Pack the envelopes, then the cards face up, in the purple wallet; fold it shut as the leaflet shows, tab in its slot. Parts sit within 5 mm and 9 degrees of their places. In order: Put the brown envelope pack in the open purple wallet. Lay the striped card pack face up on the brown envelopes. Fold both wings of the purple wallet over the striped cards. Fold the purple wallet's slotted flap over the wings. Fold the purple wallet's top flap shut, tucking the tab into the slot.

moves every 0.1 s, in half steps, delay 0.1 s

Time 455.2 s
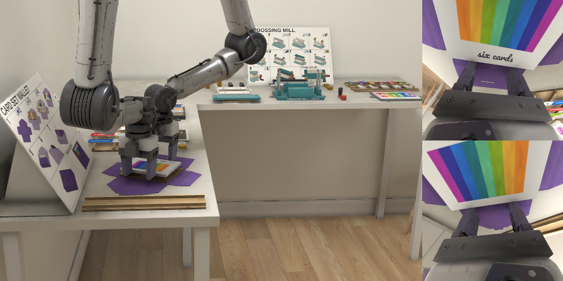C518 R452644606499600499594500465060e438575529 L465644640500600500406500535060e527566682

R503512506 L500512492
R503508506 L499510493
R500504503 L500506497
R499500499501500499500 L503500500
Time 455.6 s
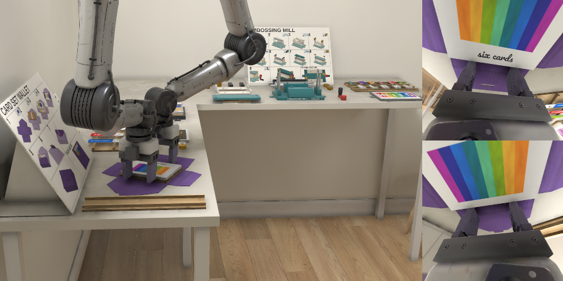C518 R452646606499600499594500465060e438575529 L465647639500600500406500535060e527566681

R499496496 L504498504
R496494493500500500460 L505494506500500500460
R489482494500500500460 L511482503500500500460
R476470498500500500460 L521470494500500500460
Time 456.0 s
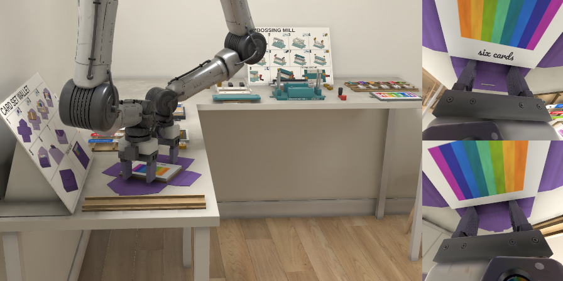C518 R452646605500600500594500465060e438575528 L465646640500600500406500535060e527566682

R450472505 L541472476500500500460
R430482515 L558482457500500500460e545490484
R421492532500500500460 L567494431500500500462e546496461
R427500548500500500460 L562500413e538504446
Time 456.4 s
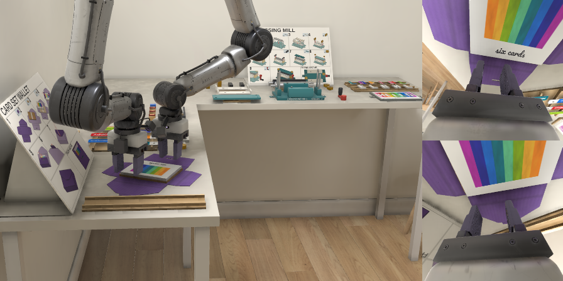C518 R443641606500600500594500465043e432574528 L473641636500600500406500535029e533564682

R445504559500500500466 L543502411e522510442
R465506557 L527504420e511512444
R481508544 L512510440e501512453
R490512531 L506514456
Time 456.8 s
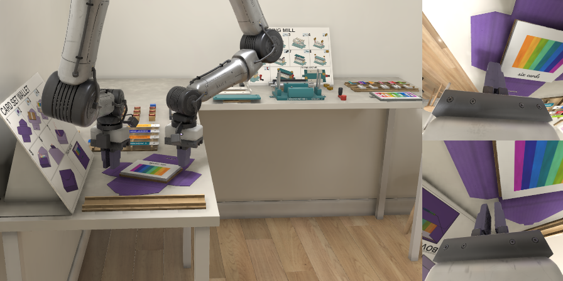C518 R432641617500600500594500465007e427574538 L482641619500600500406500535000e538565670

R495510515 L501510480
L500504492
hold
hold
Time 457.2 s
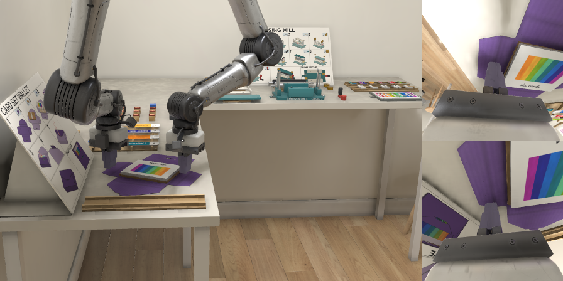C518 R430643621500600500594500465000e426574543 L483643613500600500406500535000e538567666

hold
hold
hold
R501514501 L501512501
R501526501 L500524503
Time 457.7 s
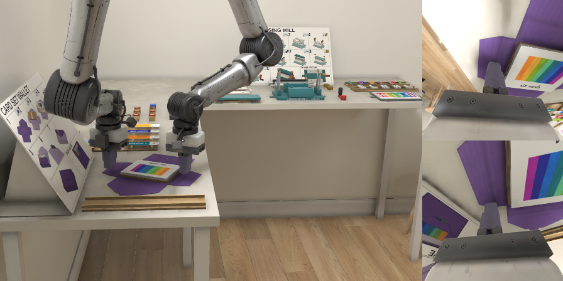C518 R430643621500600500594500465000e426574543 L483644613500600500406500535000e538567666

R501528501 L500528503
R500522500 L500522500
R500516500 L501514499
R501510501 L501508499
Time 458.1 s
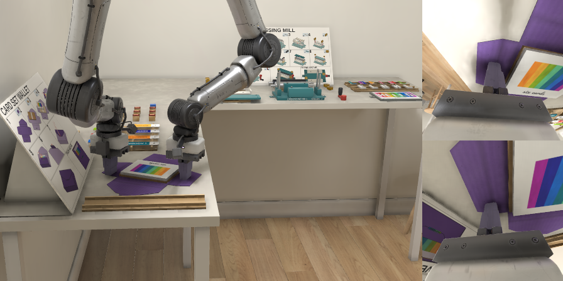C518 R430649621500600500594500465000e427574544 L483649613500600500406500535000e536567665

R505506506 L504504504
R509506510 L508504509
R514506515 L514506512
R516504515 L516502515
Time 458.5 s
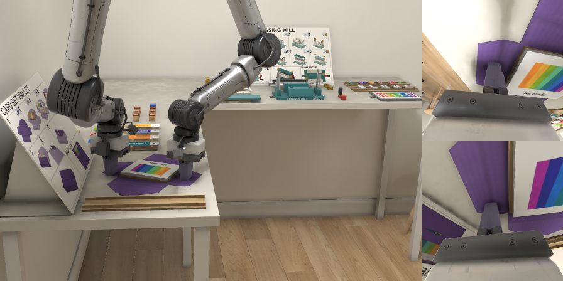C518 R431649622500600500594500465000e428574545 L484649614500600500406500535000e536567666

R512490508 L514490512
R504476504 L514476506
R476474509501500501500e492498497 L524472491499500499500e524488500
R450482513501500504500 L540482482497500497500e531486493
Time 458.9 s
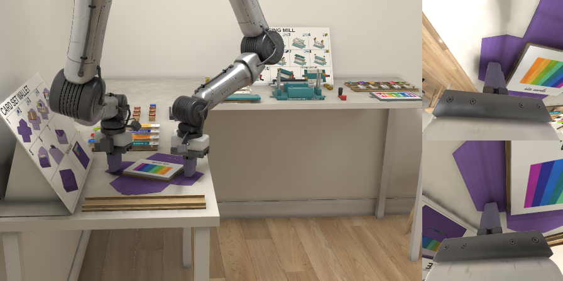C518 R432646624500600500594500465000e428574546 L487646615500600500406500535000e538566668

R447490516501500504500 L549492479499500496500
R456496514501500504500 L540496485500500497500
R474500507 L523500490
hold
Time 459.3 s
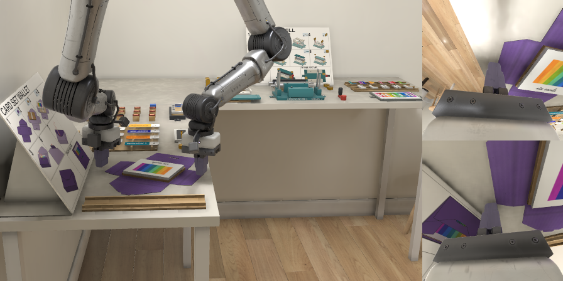C518 R422644627497600501594503465000e424573548 L495644611502600499406502535000e544563667

R500500500
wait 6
R501510501 L496510498499502499500
R500520503500502500500 L493520495
R500524503 L493524495
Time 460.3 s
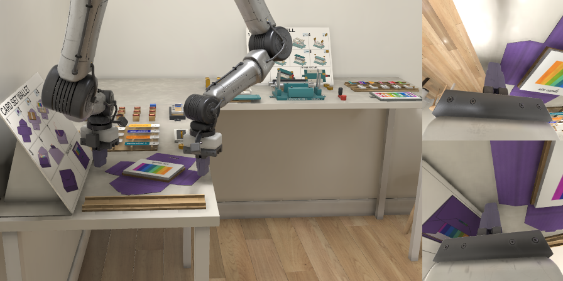C518 R422645627497600501594503465000e424573549 L495645611503600499406503535000e544563666

R500520500 L497520497
R503514500 L500514500
R501510499 L499508501
R503504500 L496504501
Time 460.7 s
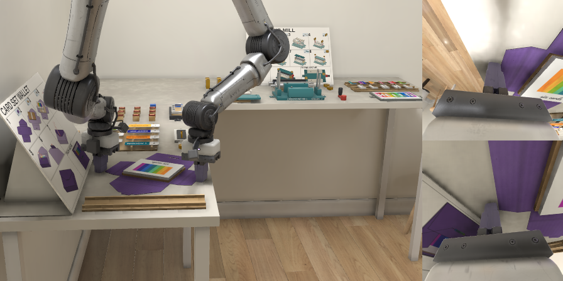C518 R422649627497600501593503464000e424573550 L495649611503600498407503536000e542565665

R504504499 L494504503
R506504497 L491504502
R509504498 L490504504
R510504496
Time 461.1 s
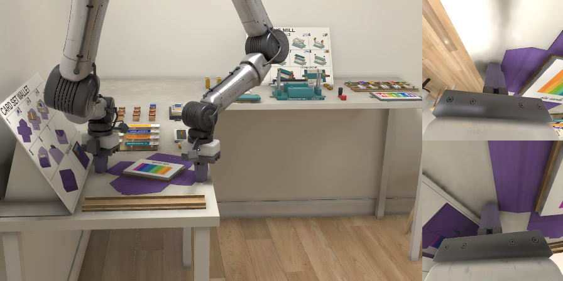C518 R422649627497600501593504464000e424573550 L495649611504600498407504536000e542565665

R510504496 L490502504
R507498496 L490498504
R506494497 L491492502
R507488496 L491486502
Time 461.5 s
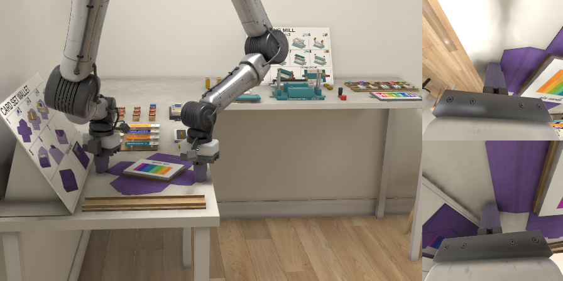C518 R423649627496600501593504464000e425573550 L494649611504600498407504536000e541565665

R509484498 L490482504
R513482496500500500500 L488482505500500500500
R516482496501500501500 L486480505499500499500
R519480494 L481480506499500499500
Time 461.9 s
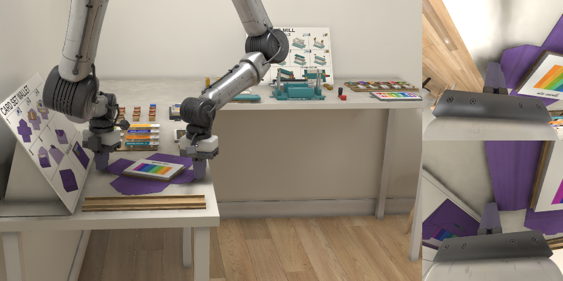C518 R423646626496600501594505465000e424573548 L493646611504600498407505535000e542565666

R521482494501502501500 L480480508499500499500
R521486494503502506500 L478484509499500496500e492504500
R521490494504500510500 L478488509498500491500
R520494492504500510500 L480494508496500490500
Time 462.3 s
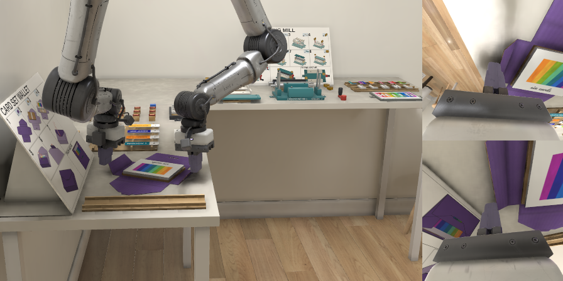C518 R426642625493600503593508464000e425573545 L490642612507600497407508535000e541565667

R514496495503500506500 L486496505496500493500
R500492500499500499500 L500492500501500501500
R490488504496500490540 L516488494504500510540
R503490500494500481540e498500504 L545492484504500510540
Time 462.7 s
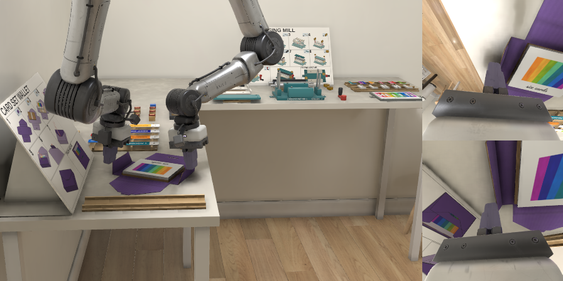C518 R429640624489599505593512465000e426574544 L488640613512599495407512535000e539566667

R526498490492500477540e510502499 L566500477503500506540
R543502485491500478540 L579504471500500503540
R539502486492500480540 L575504472500500503540
R523502492495500486540 L547502484501500501540
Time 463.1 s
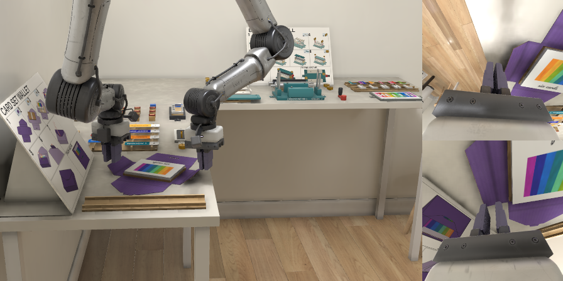C518 R433639623502600499593498464019e427574544 L500640609507600497407507535008e547562666

R509502495497500494540 L519500494500500500540
R500500500500500500540 L499500499500500500540
R499500501500500500540 L499500501500500500540
R500500500500500500539 L500500500500500500540
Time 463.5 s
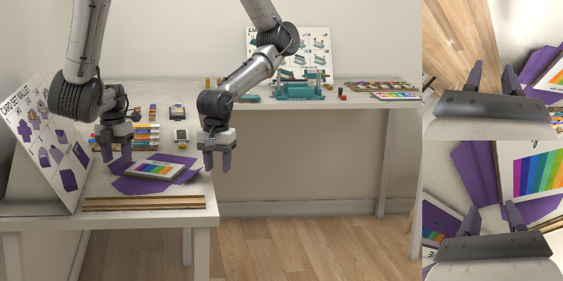C518 R435640622508600497593491465055e428574544 L506640606506600497407506535044e550560666

R500500500 L500500500500500500540
L500500500500500500532
L500500500
hold
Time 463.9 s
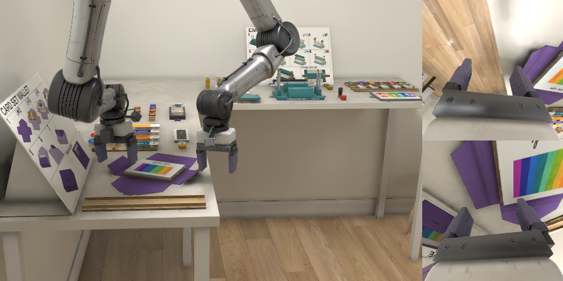C518 R435640622508600497593491465091e428574544 L506640606506600498407506535080e550560666

hold
hold
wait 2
R504518496500498497500 L501516501499500496500
R509532492497496494500 L504532504498498491500e489508494
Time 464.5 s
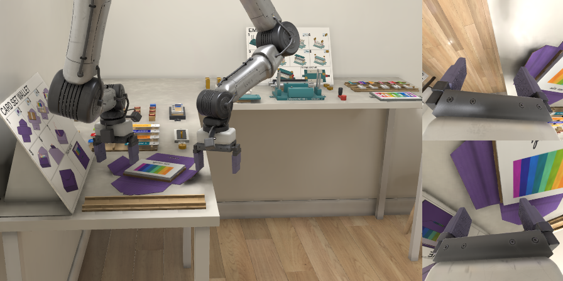C518 R436640622508600497593491465094e428574544 L506640606506600498407506535094e550560666

R515530489 L495530507
R516516494 L488516505
R516502494 L483502505501500504500
R512492495501500501500 L486496505502500509500
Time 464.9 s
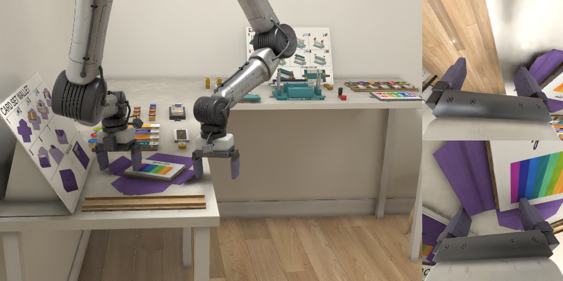C518 R438645620511599496593488466094e430574544 L505645607510599496407510535094e547562665

R519484494 L483488508504500513500
R524478491501500501500 L478484509505500514500
R532476490500500503500 L468482510506500516500
R535478487500500503500 L463486513506500516500
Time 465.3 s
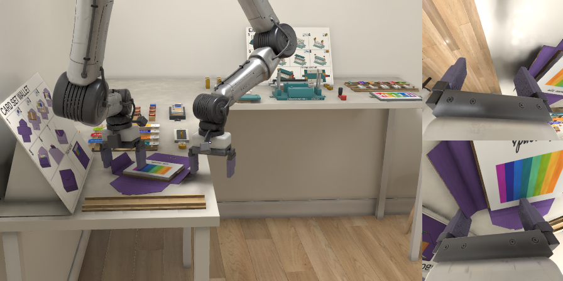C518 R442642619510599497594490466094e431575542 L501643609502600499406502535094e548561666

R539482486 L458490514505500514500
R540490485e525504485 L458496517504500513500
R539498486499502499500e525504488 L461502514502500509500
R533506489e522504491 L465508513
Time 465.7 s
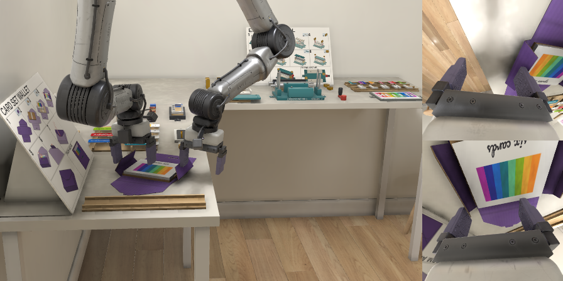C518 R449638616509600497594491466094e434575538 L493641612492600503407491534094e546562667

R527510491 L468512510501500501500
R521514494 L476514509501500501500
R517514495 L484516506501500501500
R513514496501500501500 L490516504501500504500
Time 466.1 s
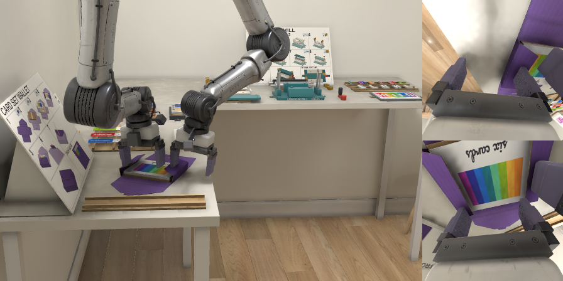C518 R455640614509600497593490466094e438576537 L487643614489599504407489534094e543564667

R506512497503500506500 L494512503
R501510499504500510500 L500504500
R500508500505500512500 L507494499501500501500
R500506500504500510500 L513484499501500501460
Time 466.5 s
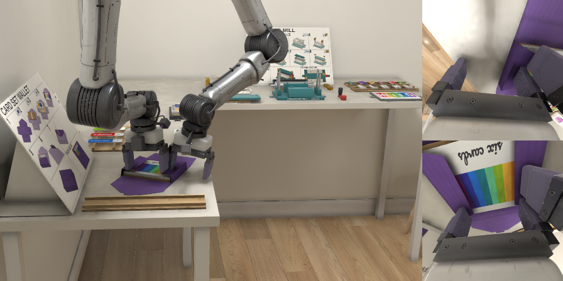C518 R457642614505600498594495466094e440576537 L485645614487599504407487534094e541565667

R500504500 L518482516500500500460e521484514
R500502500500500503500 L512484540499502499460
L508488568499514499500
L505492585499528499460
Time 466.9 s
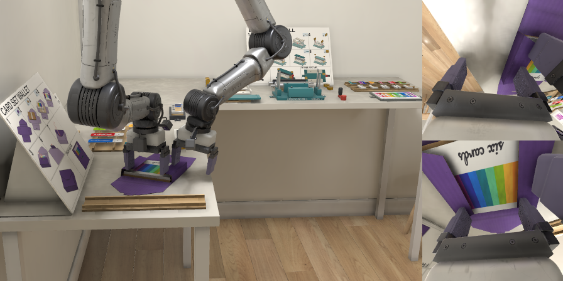C518 R457643614500600500594500466094e440576536 L488642618487599505407486535088e545562670

R500502500 L502494591500546497460
L494496585499560496460e511480533
L485500576497566497460e497488535
L480500570497566497460e481492547
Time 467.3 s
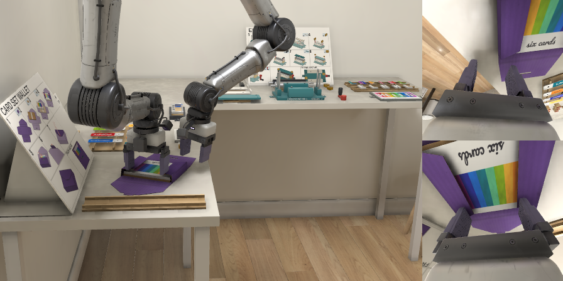C518 R457643614500600500594500466094e440576536 L489640635491599507421489560052e548557679

L476500565497566497460e466494555
L473502563497566497466e462492554
L471504560496566498500e464492547
L468504557496566498500e470494538
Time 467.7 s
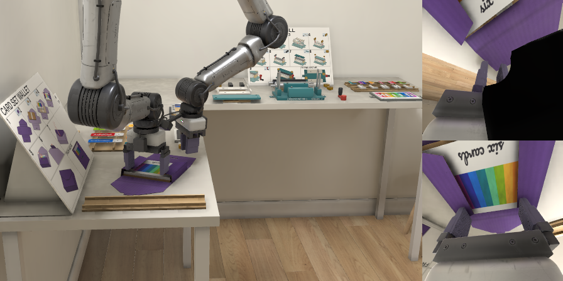C518 R457643614500600500594500466094e440576536 L484640649496600508457491590016e543555689

L465506554496566498500e466496537
L464506549494566500500e462494538
L467508544494560500500e466496531
L470510536497552500500e472498523
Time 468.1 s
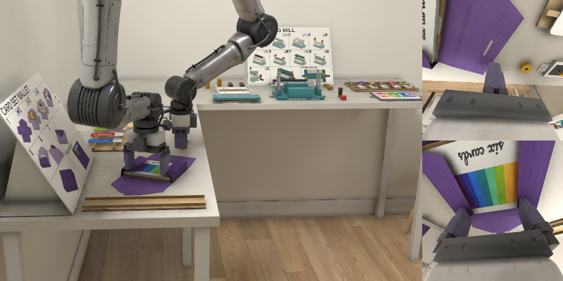C518 R457643614500600500594500466094e440576536 L477642660500600505503495600000e536554697

L479516525497540500500e481504509
L487518515499528501500e490506498
L496512504499514501500
hold
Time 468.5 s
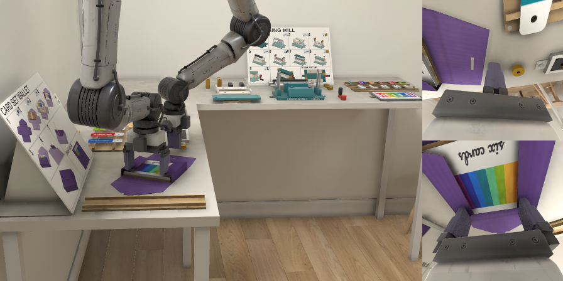C518 R457643614500600500594500466094e440576536 L473645666501600503533497594000e532554700

hold
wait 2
L496508498501498499500
L493516498
L492520497500498500500
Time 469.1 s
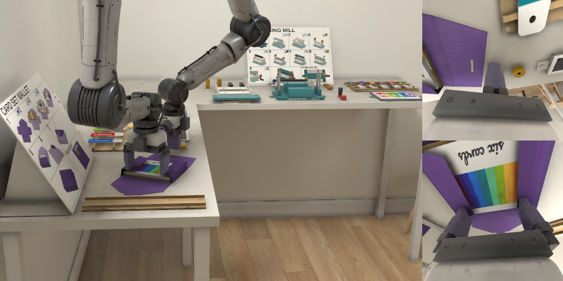C518 R457643614500600500594500466094e440576536 L472645666501600503534497594000e531555699

L497518497
L500514500
L501510499
L500504497
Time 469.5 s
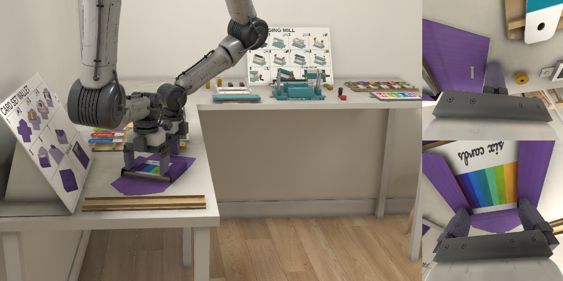C518 R457643614500600500594500466094e440576536 L471649665501600503533497594000e530557698

L499504496
L499504493
L498504491
L496504490
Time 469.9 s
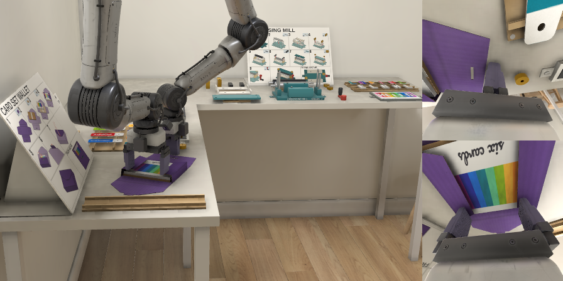C518 R457643614500600500594500466094e440576536 L471649666501600503533496594000e529557697

L498502489
L498498489
L498490491
L499480496
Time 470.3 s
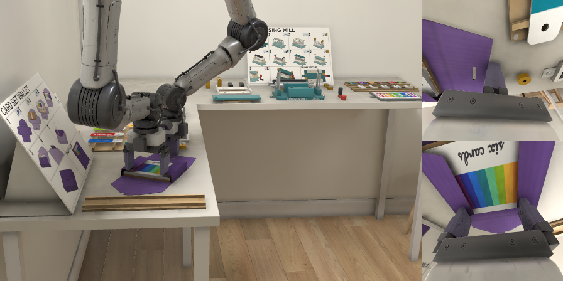C518 R457643614500600500594500466094e440576536 L471649664501600503533497594000e529557697

L497472494
L498466491496500501500
L496462487493500501500
L495462486491500502500
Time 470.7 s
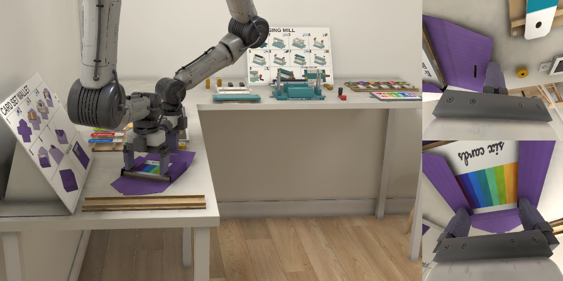C518 R457643614500600500594500466094e440576536 L471643663501600502533498594000e530556699

L492462480491500502500
L491462476493500504500
L490462471494500503500
L490468468496500501500e503506489
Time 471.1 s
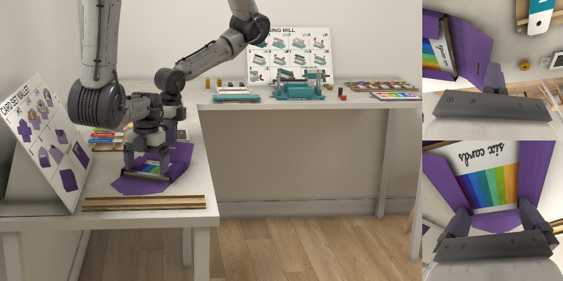C518 R457643614500600500594500466094e440576536 L469635660499600497533503594000e531553701

L490472471
L500482500
L510494534e500472535
L519522556497500503500e495464548
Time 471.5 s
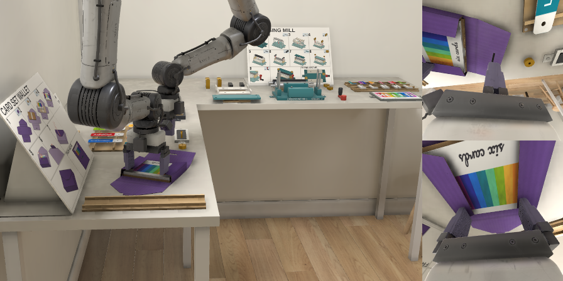C518 R457643614500600500594500466094e440576536 L469630657499600495533505594000e532554700

L515548552494500503500
L513566535493500501500
L505566517494500503500
L503544506
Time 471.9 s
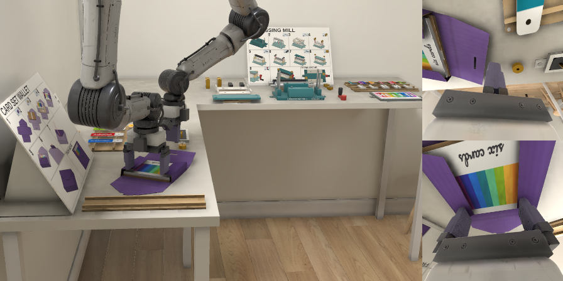C518 R457643614500600500594500466094e440576536 L472640666498600492533509594000e531549707

hold
hold
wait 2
L499512493497502500500
L498522486494502500500
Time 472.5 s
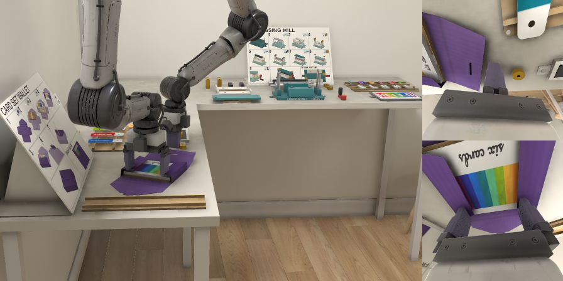C518 R457643614500600500594500466094e440576536 L472644666497600491533510594000e530551705

L495520483
L495508486496500501500
L495498491497500503500
L497490494494500503500
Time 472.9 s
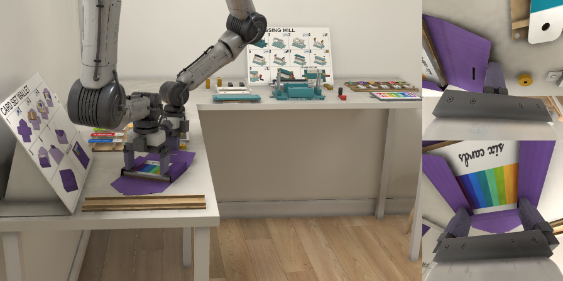C518 R457643614500600500594500466094e440576536 L471647663496599488533513593000e529553703

L496478490491500502500
L494466484490500504500
L490454474490500504500
L487450465490500504500
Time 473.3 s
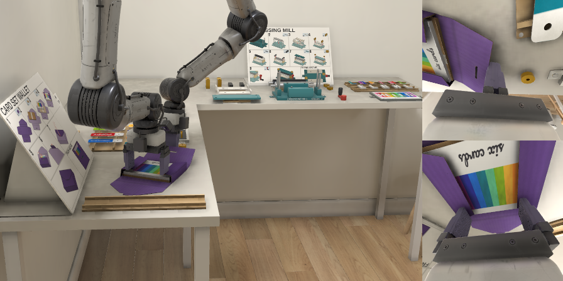C518 R457643614500600500594500466094e440576536 L470643662495598483533518593000e530551705

L481448450
L477448437494500503514e501516480
L476460432493502504500
L480476440491502502528
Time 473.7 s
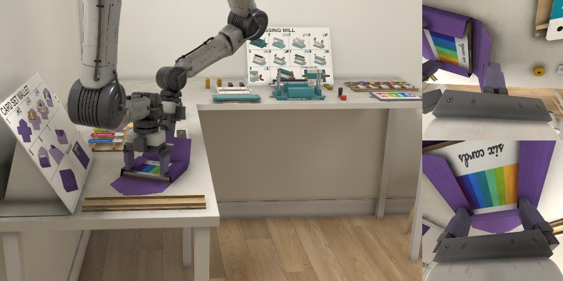C518 R457643614500600500594500466094e440576536 L467632653493597478532523592000e530551705

L482490448491500502500
L486500461491500502540
L504518510500500500532
L520536557507500499537
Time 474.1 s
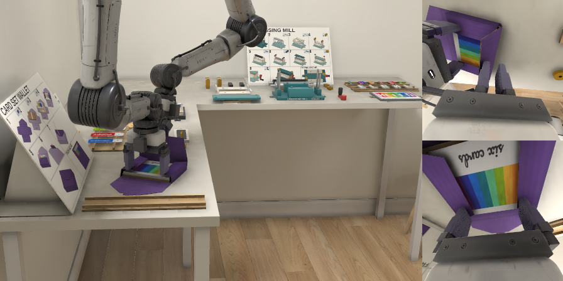C518 R457643614500600500594500466094e440576536 L463629642491596472532529590019e528555700

L524546568509500498500
L515544543507500496533
L506532521510500496500
L502516511514500495529
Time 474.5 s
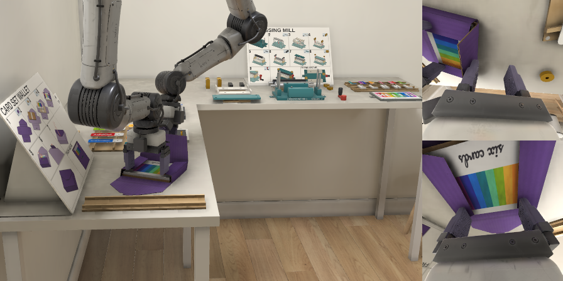C518 R457643614500600500594500466094e440576536 L467637652492597477533524591055e529553703

L500502497517500495500
L494492484519500494500
L491488473519500494500e493528463
L490490471519500494500
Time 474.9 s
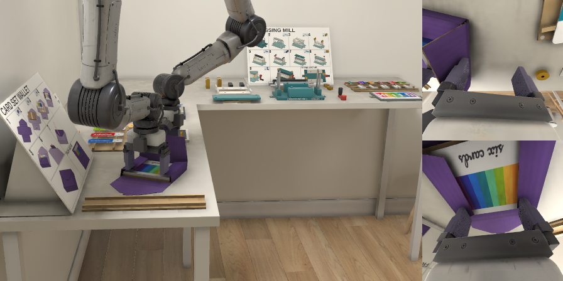C518 R457643614500600500594500466094e440576536 L467639652496599488533513593084e528556700

L491500473514500495500
L492508477513500496500
R499502501 L495514483
L496520487
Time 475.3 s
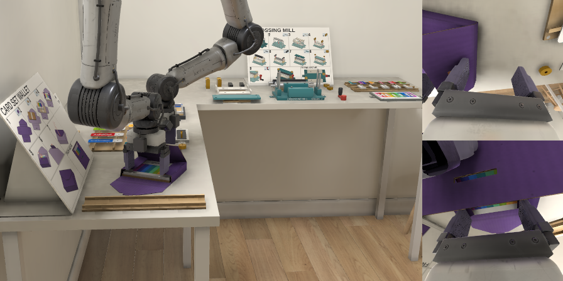C518 R457643614500600500594500466094e440576536 L465638647500600499533501594084e525561693

L497520494
L499520499497500500500
L500518500
L500514503497500500500
